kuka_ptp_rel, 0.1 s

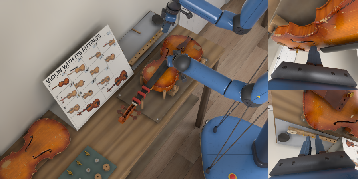R joints 23 7 102 6 -97 -17, 488 -367 979, 22 2 -97, 8 100 4, 18. L joints -35 12 80 36 -62 -55, 455 -193 956, 11 -71 -70, 99 15 0, 0. Torso joints 820. Base. Camera 614 979 2378, 2 -57 -82, -100 0 -2

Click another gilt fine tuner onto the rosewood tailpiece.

R: PTP_REL {A1 0.21, A2 2.39, A3 -4.05, A4 -1.48, A5 0.88, A6 5.58}
